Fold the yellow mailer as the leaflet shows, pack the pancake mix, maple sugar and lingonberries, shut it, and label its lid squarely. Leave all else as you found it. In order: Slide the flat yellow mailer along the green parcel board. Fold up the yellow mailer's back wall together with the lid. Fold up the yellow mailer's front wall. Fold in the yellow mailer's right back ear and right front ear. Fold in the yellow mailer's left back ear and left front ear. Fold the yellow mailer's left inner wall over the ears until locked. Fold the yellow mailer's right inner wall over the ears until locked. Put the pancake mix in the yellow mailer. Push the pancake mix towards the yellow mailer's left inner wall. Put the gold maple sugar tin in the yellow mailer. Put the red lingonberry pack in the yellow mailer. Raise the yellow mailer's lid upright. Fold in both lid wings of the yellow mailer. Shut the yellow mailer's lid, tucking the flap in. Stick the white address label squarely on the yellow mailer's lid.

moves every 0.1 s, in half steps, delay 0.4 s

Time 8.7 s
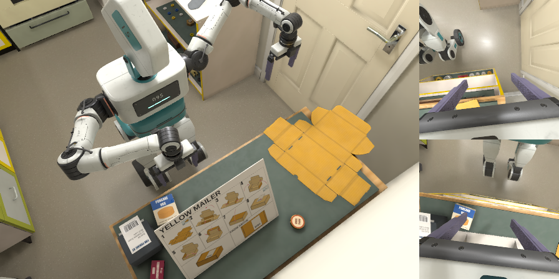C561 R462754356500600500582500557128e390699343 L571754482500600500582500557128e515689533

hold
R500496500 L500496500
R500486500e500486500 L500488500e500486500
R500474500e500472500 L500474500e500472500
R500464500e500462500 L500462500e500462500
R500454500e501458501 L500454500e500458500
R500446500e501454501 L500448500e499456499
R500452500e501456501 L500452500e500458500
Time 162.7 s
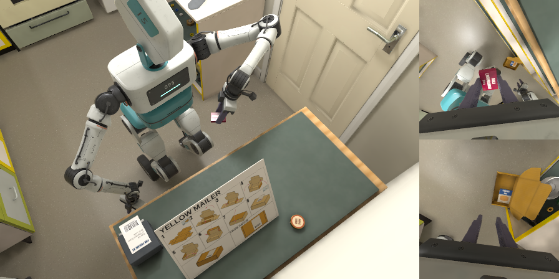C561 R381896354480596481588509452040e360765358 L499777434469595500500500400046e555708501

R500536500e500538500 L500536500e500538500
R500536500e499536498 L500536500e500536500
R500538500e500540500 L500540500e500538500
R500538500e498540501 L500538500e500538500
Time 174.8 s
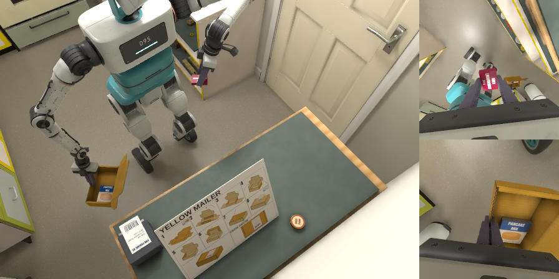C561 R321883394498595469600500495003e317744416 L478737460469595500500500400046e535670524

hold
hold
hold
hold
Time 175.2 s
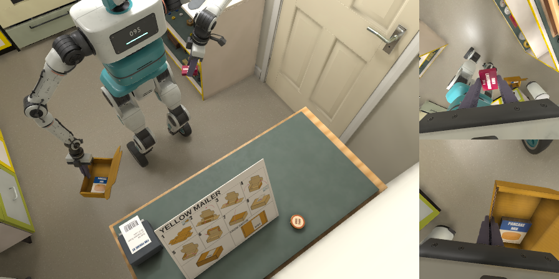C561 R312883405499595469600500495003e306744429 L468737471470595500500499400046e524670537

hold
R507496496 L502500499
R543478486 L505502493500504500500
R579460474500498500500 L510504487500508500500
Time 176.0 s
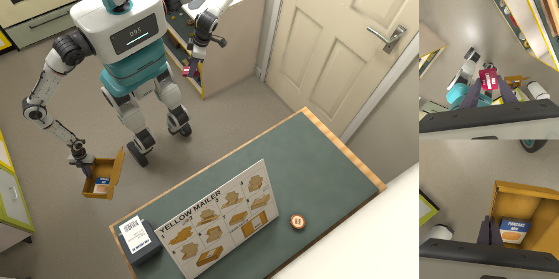C561 R318880402498595469600500495003e306742426 L470738469469595501498500400046e524670536

R596448468500494500500e521484462 L512502483499510498500
R594446470499494498500e519486469 L512504483499508498500
R588440475499490498500 L512504483500508500500
R583434476500486497500 L513504484500508500500
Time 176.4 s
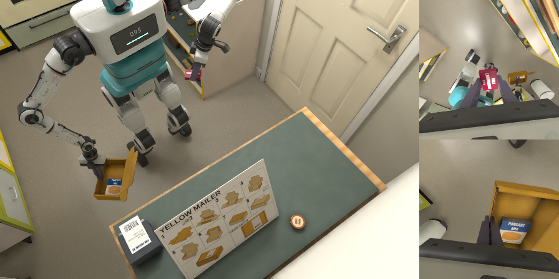C561 R339869396499595469600500498003e308737416 L473739465469595503491500400046e525671532

R578426478500480497500 L513504484498508501500
R573420479500476500500 L512504483500508500500
R569414480500474500500 L512504483500508500500
R567412481499472498500 L512504483499508498500
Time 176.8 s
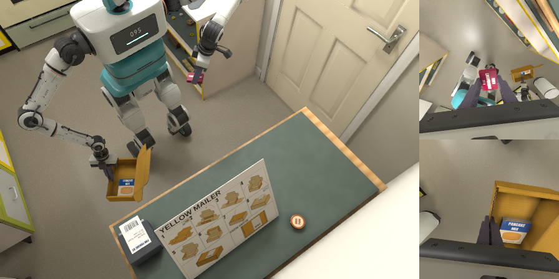C561 R359856390501595469600501505003e313733409 L475739461470595505484500401046e524671528

R566410482499470498500 L513504484499508498500
R564410484499470498500 L512504483500510500500
R566410482500470500500 L512504483500510500500
R564410481500470500500 L512504483500508500500
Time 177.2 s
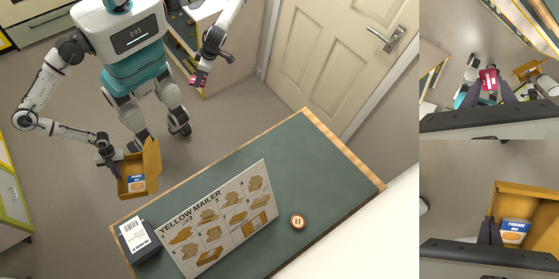C561 R375838385506595470597501523003e313727404 L478740457470595507478500402046e524672524

R564410481500472497500e512470480 L512502483500508500500
R563410482500472497500 L512504483500508500500
R562408481500470500500 L512504483499508498500
R559408480500468500500 L512504483499508498500
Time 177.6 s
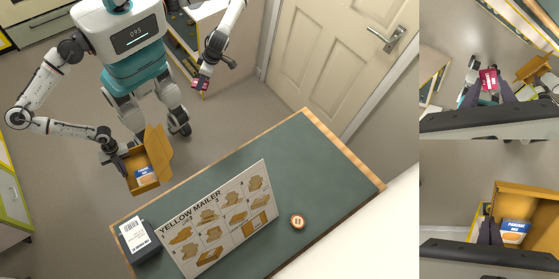C561 R388821382512595472591501542003e314720400 L480741454470595509472500404046e524673520

R556406480499468498500 L514504483500510500500
R555404478500468497500 L512504483500510500500
R553404477502468499500 L512504483498508501500
R552404475500468500500 L510504484500508500500
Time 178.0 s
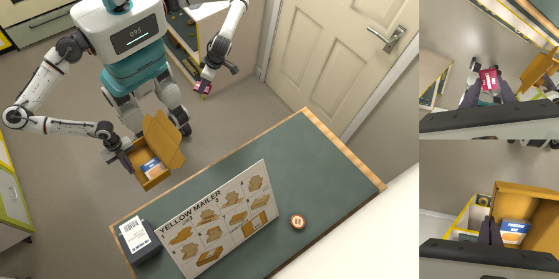C561 R403798378519595476577501564003e317715396 L483742450471595511465500406046e523674516

R552404478499468498500 L508502491
R548410479499470498500
R530444489500482500500
R510480497
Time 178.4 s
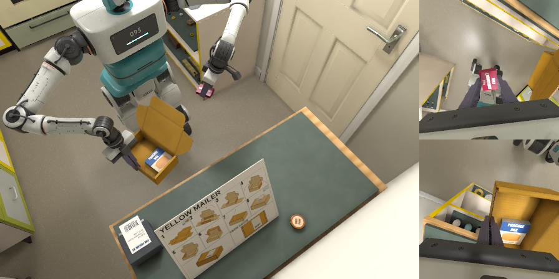C561 R413780373524595481561500579003e322711392 L486743446472595512459500409046e522675511

hold
hold
hold
hold
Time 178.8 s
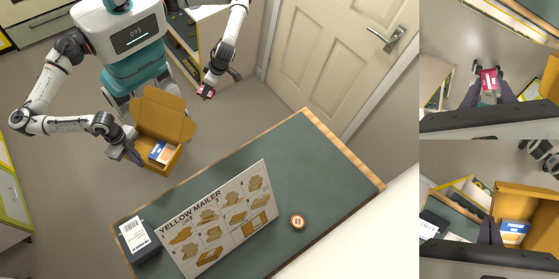C561 R423762370527595487543500590003e330709387 L487743445472595513458500409046e521675510

Re494488499
R500500500e495470497
Re496460495
R500500500502500499500e497462497
Re496462498
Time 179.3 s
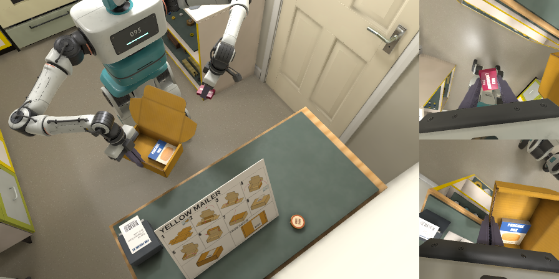C561 R423762369527595486544501590003e330709387 L487743445472595513458500409046e521675510

Re499466498
Re502468499
Re504462499
Re504462499
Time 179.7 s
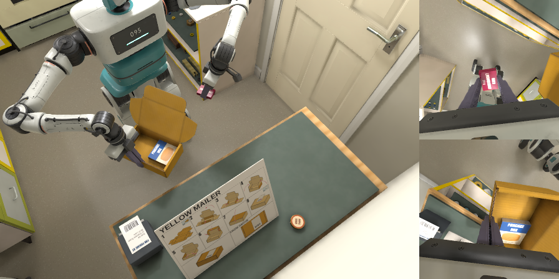C561 R423762369527595486544501590003e330701386 L487743445472595513458500409046e521675510

Re504452499 Le500502500
Re506438501
Re507450502 L500500500
Re505458503
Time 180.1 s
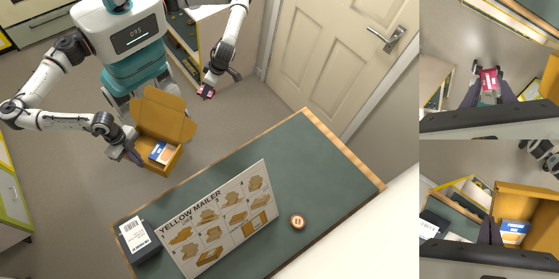C561 R423762369527595486544500590003e329695386 L487743445472595513458500409046e521675510

Re505466503
hold
hold
hold
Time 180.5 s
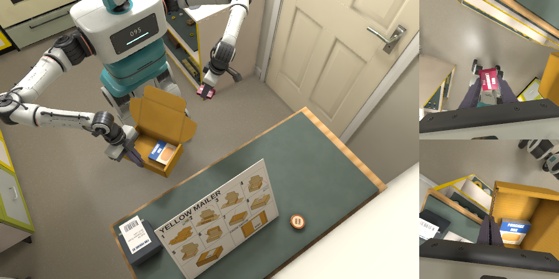C561 R423762369527595486544500590003e330686386 L487743445472595513458500409046e521675510

hold
B501500501
B501500506
B500500514
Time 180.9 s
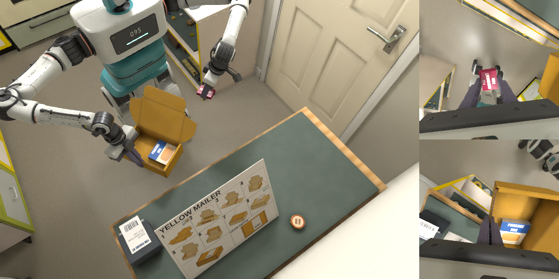C561 R423762369528595486544500590003e331681387 L486743445472595513458500409046e521675510

B500500522
R501498502 B500500530
R503498500 L501500502 B500500537
B500500544
B500500551
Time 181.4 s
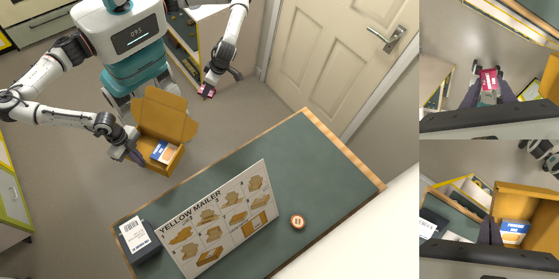C561 R426762370528595487542500591003e334681385 L488743447472595513460500409046e521675512

R501500502 B500500557
L501500502 B500500563
B500500568
B500500572
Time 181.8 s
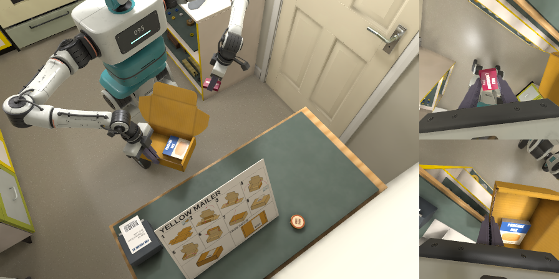C561 R441762374529595490532500595003e348681379 L494743457471595509470500405046e520675526

B500500575
B500500578
R502498501 B500500580
B500500582
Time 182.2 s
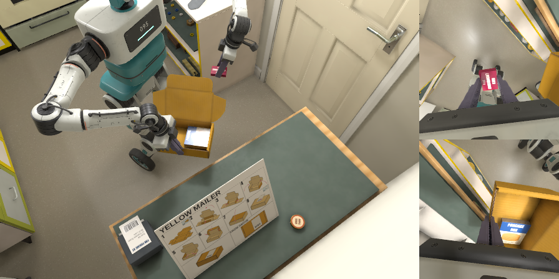C561 R465762385530595496513500599003e373681372 L501743477470595504488500401046e514675549

B500500582
B500500581
B500500580
B500500578
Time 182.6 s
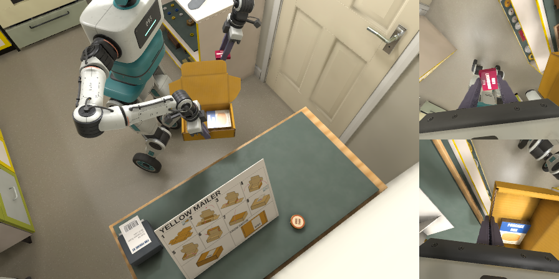C561 R492762404530595503489500599003e406681370 L505743503470595496512500401046e501675576

B500500576
B500500572
R498500500 B500500567
B500500562
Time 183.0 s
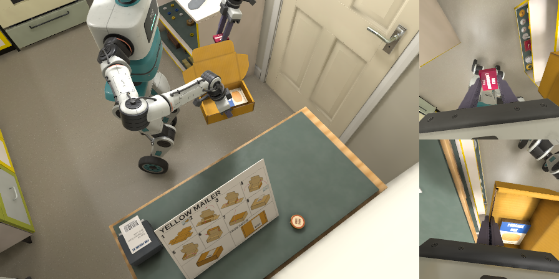C561 R515762432529595510465500594003e439681377 L503743530471595489537500407046e480675600

B500500557
B500500551
R501498498 B500500544
B500500537
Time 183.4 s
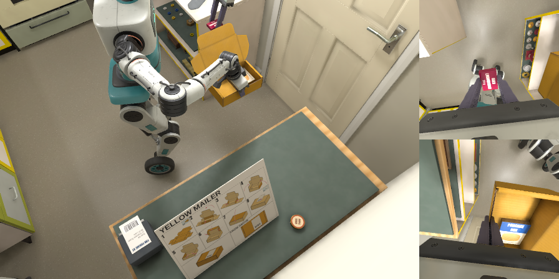C561 R528762460526595516445500584003e467681390 L495743553475595483556500417046e457675616

L501500498 B500500529
R498500499 B500500522
B500500514
R499500497 L501498498
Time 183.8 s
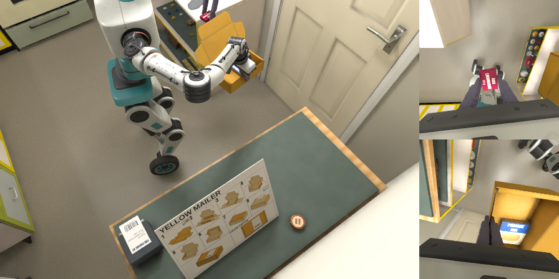C561 R534762481523595520432500574003e484681402 L486743568478595479569500427046e439675624

B503500497
B510500490
B519500483
B527500475
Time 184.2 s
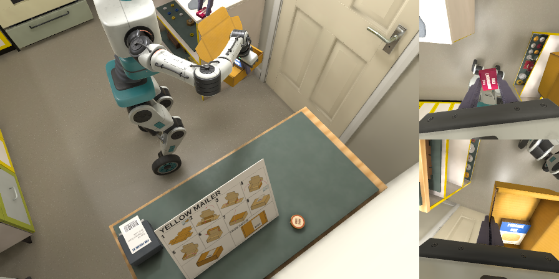C561 R535762491521595522427500569003e491681409 L482743574479595477574500432046e431675627

R501500498 L503502499 B534499468
B541498462
B547498456
B553498450
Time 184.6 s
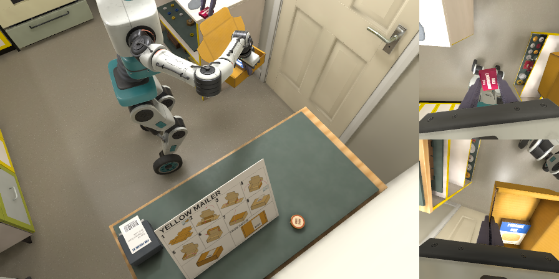C561 R538762488522595522429500571003e492681407 L487743573479595478572500430046e438675627

B558497445
B562497442
B565496439
L501500498 B568496436
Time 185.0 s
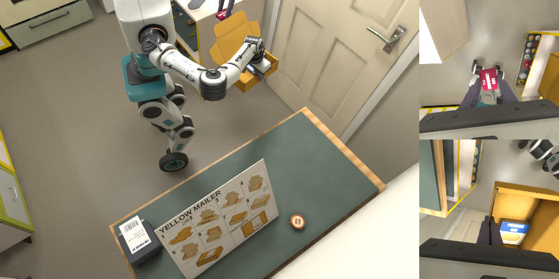C561 R552762478524595519438500578003e497682402 L511743568476595481563500423046e468675627

B569496434
R500500498 B570496433
B570495434
B569495435
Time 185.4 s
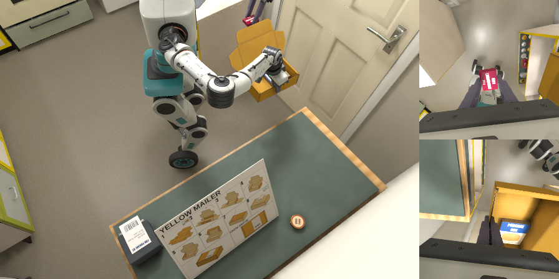C561 R570762459527595514452500588003e503682395 L546743555473595485549500413046e514675621

B566496437
B563497440
B560497443
B556497447
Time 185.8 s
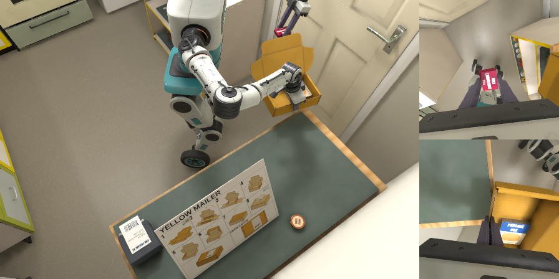C561 R585762437529595509469500595003e507682384 L578743535471595490532500405046e565675603

B550498453
B544498459
R498498502 B537499464
L499500502 B530499471
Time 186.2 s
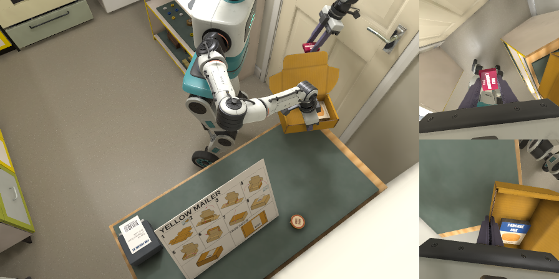C561 R597762407531595503490500599003e509682374 L611743505469595497512500401046e607675578

B523500478
R501498502 B515500486
R501498504 L499498503 B507500493
L499498503
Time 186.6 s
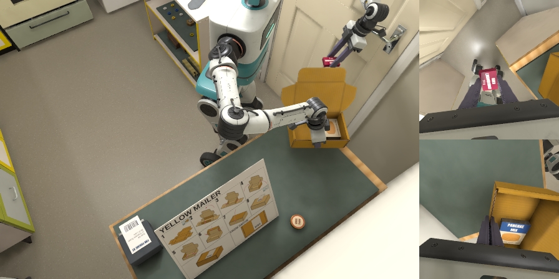C561 R601762388531595499503500600003e510682366 L628743483469595501499500400046e633675556

hold
hold
hold
R480514492
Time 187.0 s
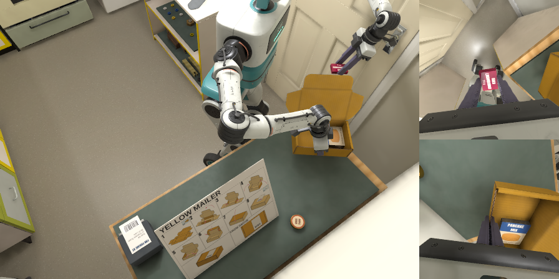C561 R602762381530595498508500600003e510681364 L634743475469595502494500400046e642675548

R460526486
R451532484
R452530482
R455532483
